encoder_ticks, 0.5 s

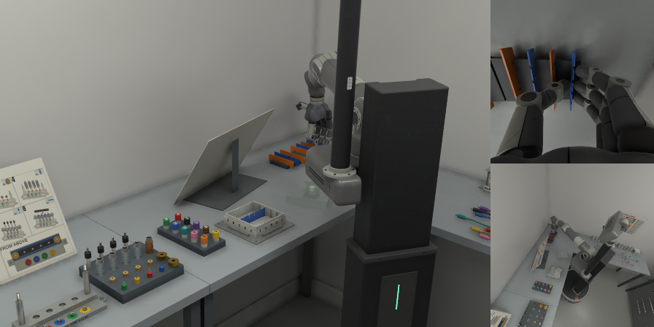R joints 0 78 -27 41 5 71 22, 823 -152 39, 7 -10 -99, 51 -85 12, 7, tips 0 -16 175, 30 14 178, 0 14 178, -30 15 178. Torso joints 857. Camera -1583 871 976, 89 -26 -37, -28 -96 1
2050,2932,1735,2511,2106,2859,2297,7,0,-16,175,30,14,178,0,14,178,-30,15,178,857

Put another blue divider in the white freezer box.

2049,2932,1735,2512,2106,2859,2297,0,0,-10,175,30,8,178,0,8,178,-30,7,178,857
